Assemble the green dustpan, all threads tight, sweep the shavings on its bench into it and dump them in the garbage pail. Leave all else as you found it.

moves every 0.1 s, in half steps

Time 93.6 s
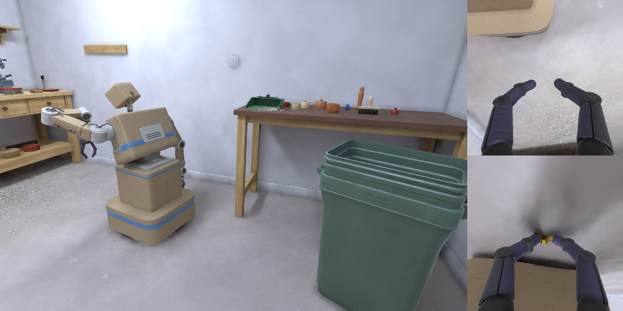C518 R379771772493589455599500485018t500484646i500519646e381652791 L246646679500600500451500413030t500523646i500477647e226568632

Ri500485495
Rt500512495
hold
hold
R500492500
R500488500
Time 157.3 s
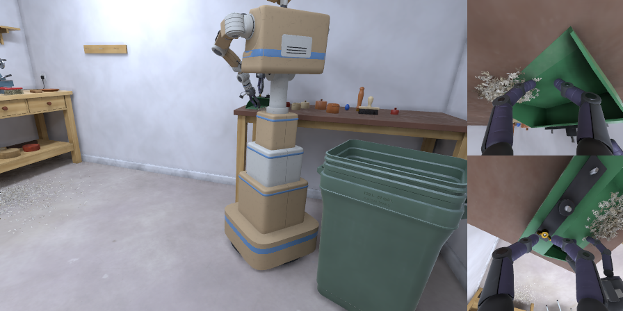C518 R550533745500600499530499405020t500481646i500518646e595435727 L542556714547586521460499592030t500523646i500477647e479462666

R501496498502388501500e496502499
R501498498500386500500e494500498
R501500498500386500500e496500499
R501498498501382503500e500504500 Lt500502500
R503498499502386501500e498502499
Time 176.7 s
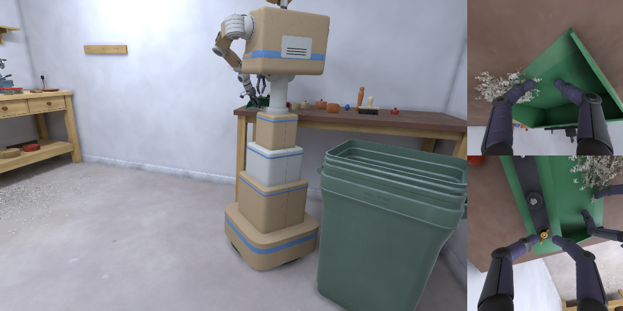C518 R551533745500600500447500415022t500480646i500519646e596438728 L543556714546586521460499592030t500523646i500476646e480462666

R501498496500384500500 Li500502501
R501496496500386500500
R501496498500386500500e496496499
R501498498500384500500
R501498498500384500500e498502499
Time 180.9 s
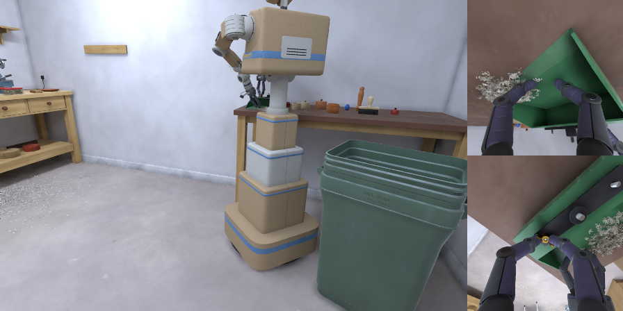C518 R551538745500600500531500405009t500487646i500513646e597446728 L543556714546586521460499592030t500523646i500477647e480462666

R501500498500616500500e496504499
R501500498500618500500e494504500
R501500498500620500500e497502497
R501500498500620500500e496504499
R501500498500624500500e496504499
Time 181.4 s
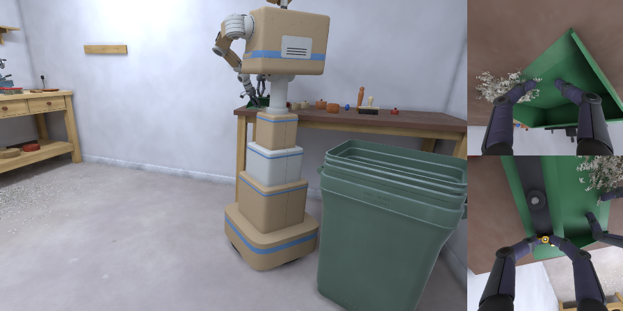C518 R551538745500600500432500427011t500486646i500513646e597446728 L543556714546586521460499592030t500524646i500477647e480462666

R500500500500616500500e494502498
R500500500500578500500
R500500500502538501500
hold
Li500499501
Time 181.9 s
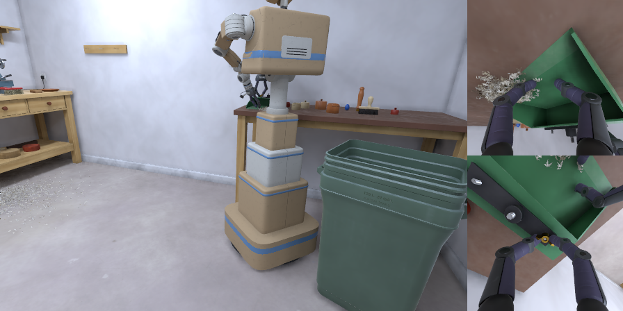C518 R551538745500600500405501469012t500485646i500514647e596446728 L543556714546586521460499592030t500524646i500477647e480462666

Lt500503500
hold
hold
R500500500500512500500 Lt500502501
hold
hold
hold
hold
Li500498502
Lt500502502
hold
hold
Lt500502501
hold
hold
hold
hold
Lt500503501
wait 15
Lt500503500
hold
hold
hold
hold
Lt500502501i500497502
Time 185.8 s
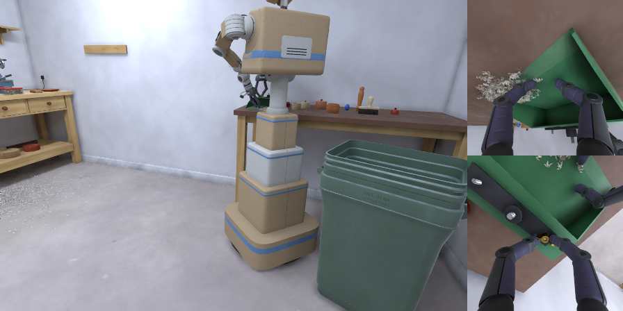C518 R551538745501600500405501470012t500485646i500514647e596446728 L543556714546586520460500592030t500524646i500477646e480462666

hold
hold
hold
hold
hold
hold
Lt500501502i500496502
hold
hold
L500514496
hold
Lt500503501
Li500498502
hold
hold
hold
Lt500503500
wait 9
Lt500501501i500496501
hold
hold
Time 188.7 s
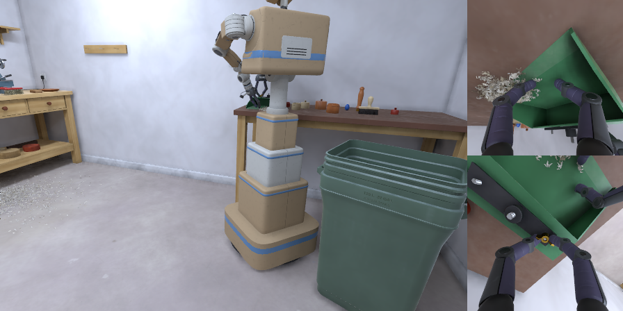C518 R551538745501600500405501470012t500485646i500514647e596446728 L543556714546586520460500592030t500523646i500476646e480462666

Li500497502
hold
hold
hold
hold
Lt500502501
hold
hold
hold
hold
Lt500503501
Li500498502
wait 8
Li500497502
hold
hold
hold
Lt500502501
hold
hold
hold
hold
hold
hold
hold
Li500497503
Lt500502502
hold
Li500496502
Lt500502501
hold
Lt500502500
hold
Li500497501
Lt500502500
hold
hold
Lt500502501
hold
hold
hold
hold
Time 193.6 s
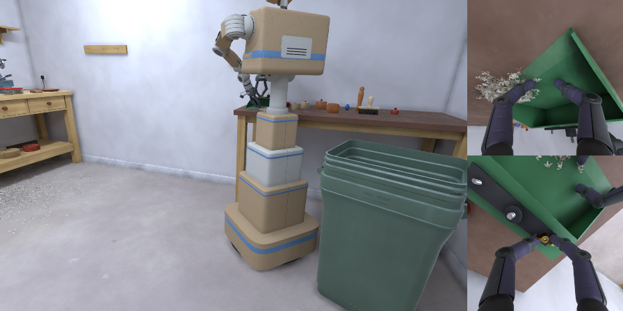C518 R551538745501600500405501470012t500485646i500514647e596446728 L543556714546586520460500592030t500524646i500477647e480462666

hold
hold
Li500497502
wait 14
Li500497503
hold
hold
Lt500502501
Li500496502
hold
hold
hold
hold
hold
hold
hold
hold
hold
hold
hold
Li500496501
hold
Lt500502501
hold
Li500496502
hold
hold
Li500497502
hold
hold
Lt500503501
hold
hold
hold
hold
hold
Li500497502
hold
hold
Lt500503501
R500500500500502500500t500510496i500486494
R500500500500484500500t500499499i500499498
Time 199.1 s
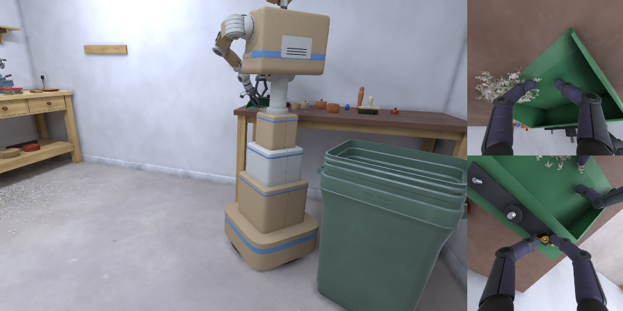C518 R551538745501600500406501467012t500485646i500514646e596446728 L543556714546586521460499592030t500523646i500477646e480462666

R501500498500470500500t500485500i500515500
R501498498501464503500t500479500i500522500
R500478500501468503500t500479500i500523501 L500498496
R503436499500484500500t500490500i500513500e504454500 L500466496
R501414496t500497500i500504500e501442496 L501434496t500501500
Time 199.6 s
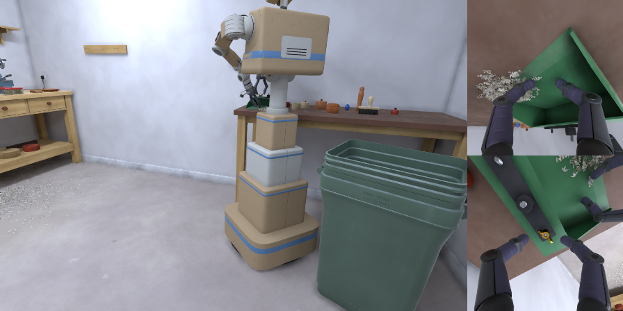C518 R551532746500600500418500443056t500463646i500535647e598441728 L543554714546587520460500592034t500526647i500475648e479460667

R500430494t500501500e501456496 L500418496t500498499i500502499
R500452494e494468493 L500424496
R501474496e492476493 L501446496
R501486496 L501466498
L499480497
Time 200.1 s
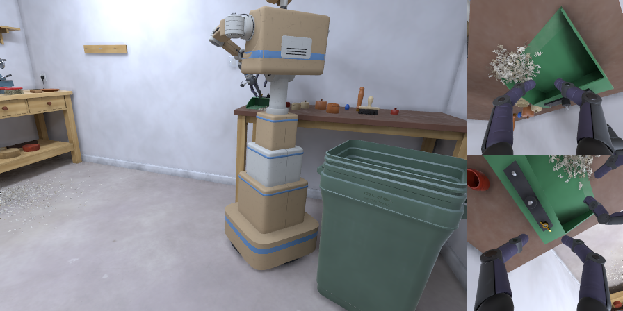C518 R551521745500600500418500443055t500464646i500536646e598431727 L543537714545587521460499592031t500524646i500476647e475449667

L499488497
hold
hold
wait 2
B500500499
B495495491
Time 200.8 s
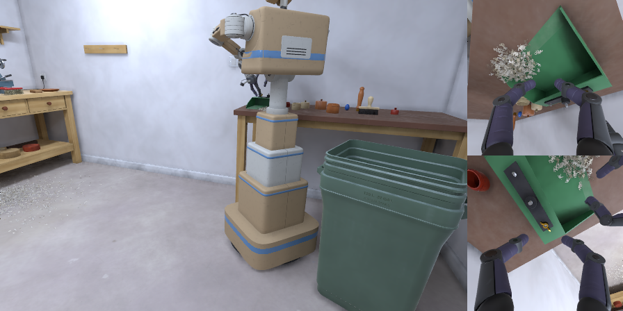C518 R552521745500600500418500443055t500464646i500536646e599431727 L543536714546587520460500592031t500524646i500476647e475448667

B487487476
B481482466
B483484469
B491491483
hold
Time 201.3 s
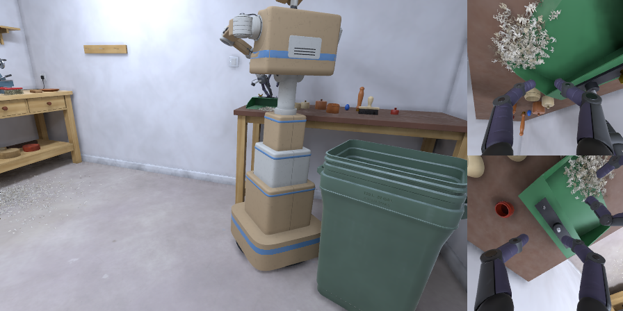C518 R574521742499600500413499451055t500464646i500536646e617431720 L562536712547587516469499595031t500524646i500476647e488448671

hold
hold
hold
hold
hold
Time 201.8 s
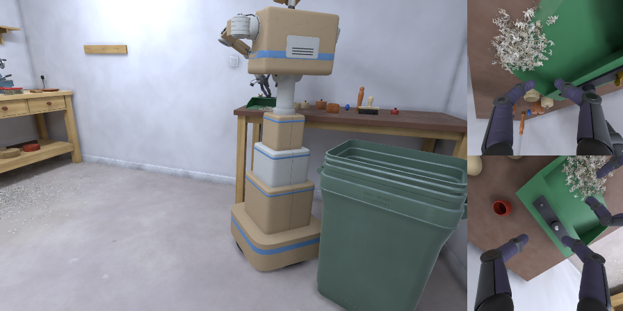C518 R572521743500600500413500451055t500464646i500536646e617431720 L561536712547587516469500595031t500524646i500476647e488448671

hold
hold
hold
L500476496
L501458496
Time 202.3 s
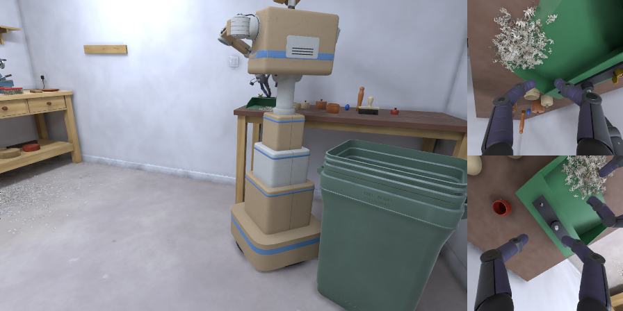C518 R571521743500600500413500451055t500464646i500536646e617431720 L560533712547587516468500595031t500524646i500476647e488447671

L501462498
L499476497
L499484497
L499490497
hold
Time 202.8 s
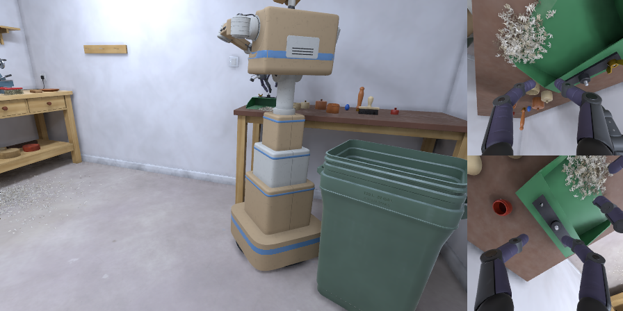C518 R571521743500600500413500451055t500464646i500536646e617431720 L560528712547587516468500595031t500524646i500476647e487443671

hold
hold
B500500497
B500499487
B499498473
B499497459
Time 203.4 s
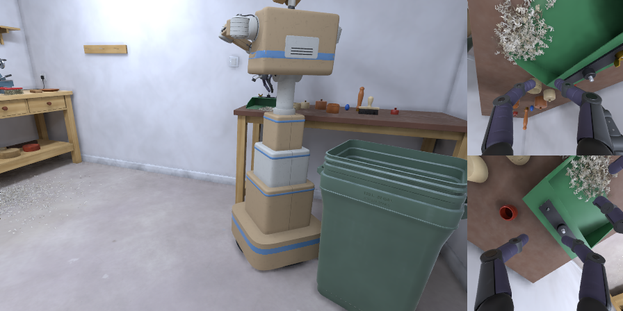C518 R579521743500600500410500456055t500464646i500536646e621431718 L566528713548587513474500597031t500524646i500476647e489443674

B499496447
B499496437
B499496432
B498495426
B498495427
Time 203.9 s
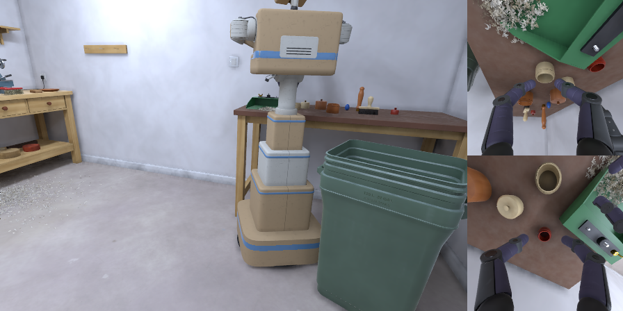C518 R611521738500600500402500480055t500464646i500536646e645431704 L591528712550587501499500600031t500524646i500476647e507443693

B499495429
B499496436
B499496443
B499497455
B499498468
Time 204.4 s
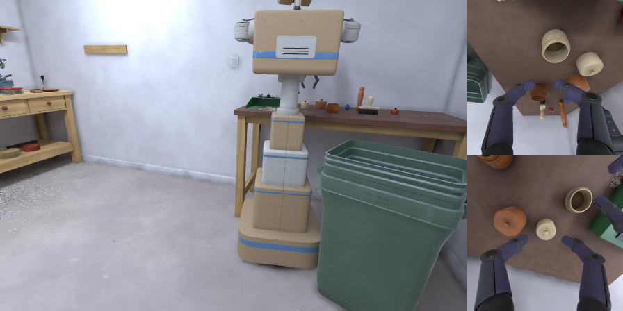C518 R638521727500600500400500501055t500464646i500536646e665431686 L613528706549587490520500598031t500524646i500476647e527442706

B499499482
hold
hold
hold
hold
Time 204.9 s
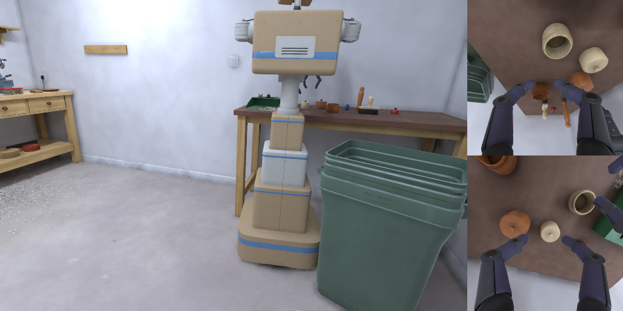C518 R639521726500600500400500503055t500464646i500536646e667431683 L614528705549587489522500598031t500524646i500476647e530443708

hold
R529492491503502499500
R559486483505506498500
R587480477507508498500
R605476475507510498500
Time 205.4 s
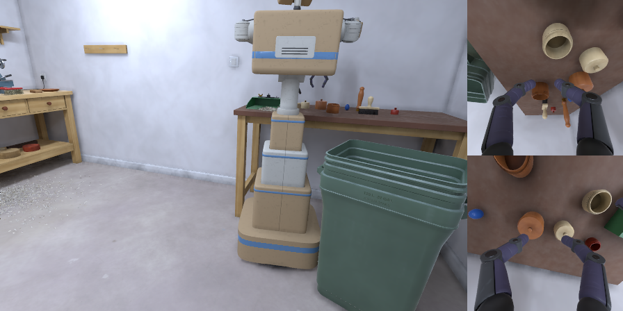C518 R654518723501600504400501507055t500464646i500536646e678429679 L614528705549587489522500598031t500524646i500476647e530443708

R617474473507512498500
R615476472508512496500
R612476473508512496500e566486441
R610476474508510496500e558488440
R610476474508510496500e551494442
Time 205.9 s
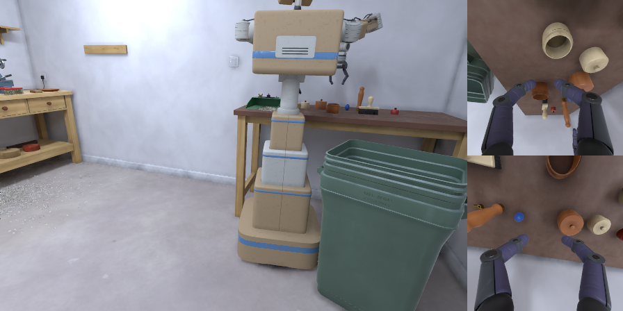C518 R686512717504599512402501518055t500464646i500536646e700426662 L614528705549587489522500598031t500524646i500476647e530443708

R612476473510512497500
R611474475510512497500
R613474476510510497500
R611476475508510496500
R603480474508510496500
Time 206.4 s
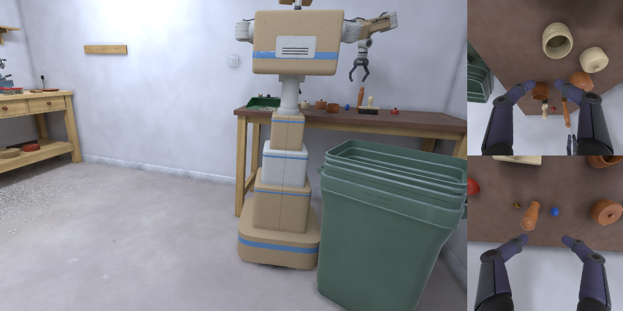C518 R718507711506598519404501528055t500464646i500536646e712427646 L614528705549587490522500598031t500524646i500476647e530443708

R573494482507510498500
R540512489505508498500
R515516495503504497500
R501512498503502499500
hold
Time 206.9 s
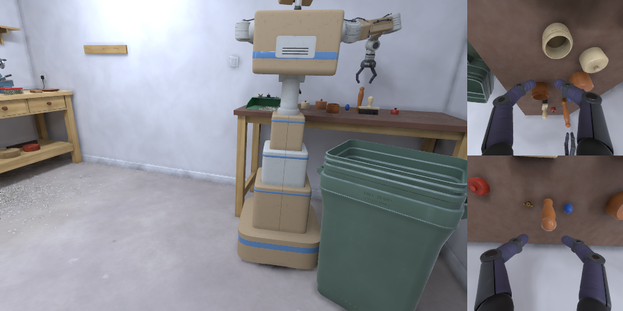C518 R726510710508597523405500532055t500464646i500536646e715430641 L614528705549587489522500598031t500524646i500476647e530443708

hold
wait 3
R495496496
hold
hold
hold
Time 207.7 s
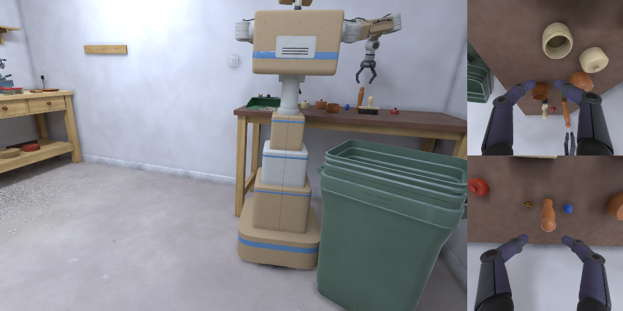C518 R726510709508597523405500533055t500464646i500536646e715430641 L614528705549587489522500598031t500524646i500476647e530443708

R488514498e499500508
R484534498
R488552498
R492566497
R496568499
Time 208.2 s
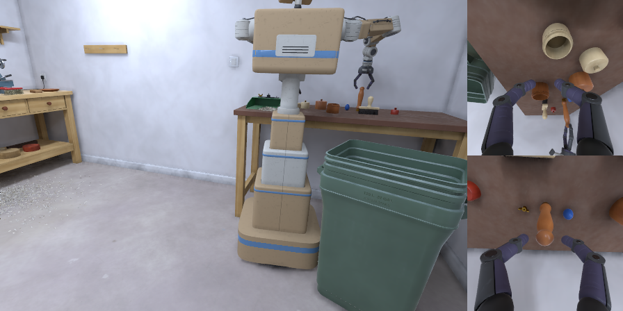C518 R724521710508597522405500533055t500464646i500536646e715434643 L614529705549587489522500598031t500524646i500476647e530442708

R497564497
R497554497
R497540497
R497528497
R496518499
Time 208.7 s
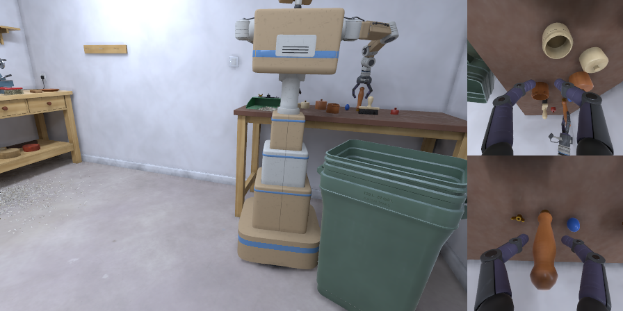C518 R724536709508597523405500533055t500464646i500536646e714441645 L614528705549587490522500598031t500524646i500476647e530442708

R496510499
R498504499
R499500497
hold
hold
